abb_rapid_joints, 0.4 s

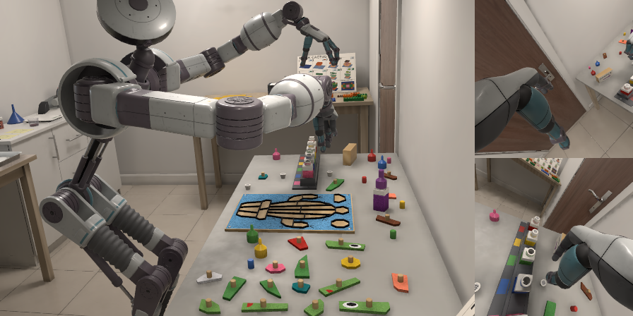R joints 116 23 -86 95 83 -54 2, 731 163 111, 1 1 -100, 34 94 1, 17, tips 21 32 153, 23 84 155, 8 54 92. L joints 118 81 -58 85 95 -80 -12, 698 636 355, 0 0 -100, -96 30 0, 119, tips 22 14 152, 30 -130 154, 6 -130 154. Torso joints 348. Base. Camera 766 -1417 557, -21 93 -29, 98 20 -8
T_ROB_R: MoveAbsJ [116.3,22.8,-86.2,95.0,82.7,-54.0,2.1], vmax, fine, tool0;
T_ROB_R: g_MoveTo 17.2;
T_ROB_R: Set_thumb [21.0,31.8,153.1];
T_ROB_R: Set_index [22.6,84.4,154.9];
T_ROB_R: Set_middle [8.5,54.3,92.4];
T_ROB_L: MoveAbsJ [117.8,80.7,-58.2,85.2,94.9,-80.3,-12.4], vmax, fine, tool0;
T_ROB_L: g_MoveTo 119.0;
T_ROB_L: Set_thumb [21.5,13.6,151.9];
T_ROB_L: Set_index [29.9,-129.6,153.6];
T_ROB_L: Set_middle [5.8,-130.2,154.5];
Set_torso [348.2];
Set_base [0.0,0.0,0.0];

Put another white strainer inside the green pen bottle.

T_ROB_R: MoveAbsJ [113.3,24.4,-87.8,93.8,80.2,-51.6,1.4], vmax, fine, tool0;
T_ROB_R: Set_thumb [21.1,31.4,153.1];
T_ROB_R: Set_index [22.3,84.0,154.9];
T_ROB_R: Set_middle [8.6,54.3,92.0];
T_ROB_L: MoveAbsJ [117.9,80.7,-58.1,85.2,94.9,-80.4,-12.4], vmax, fine, tool0;
Set_base [0.0,-0.1,0.0];
